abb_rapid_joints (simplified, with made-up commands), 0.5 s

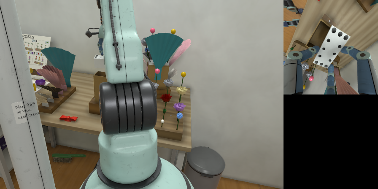R joints 22 26 81 0 62 16, 511 -218 245, 2 -7 -100, 79 -61 6, 63, tips 0 -42 147, 33 19 147, -34 20 146. Torso joints 273. Base. Camera -376 212 570, 71 -51 -47, -55 -83 7
MoveAbsJ [21.8,26.1,81.4,-0.3,62.3,16.2], v10, fine, tool0;
g_MoveTo 63.1;
Set_thumb [0.0,-41.9,146.9];
Set_index [32.5,18.6,146.6];
Set_middle [-33.9,19.7,146.4];
Set_torso [273.3];
Set_base [0.0,0.0,0.0];

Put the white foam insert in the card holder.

MoveAbsJ [21.7,20.7,93.0,-0.5,56.6,24.0], v100, fine, tool0;
g_MoveTo 61.6;
Set_thumb [0.0,-40.4,146.7];
Set_index [32.4,17.4,146.3];
Set_middle [-33.6,18.5,146.3];
Set_base [0.3,0.0,0.0];
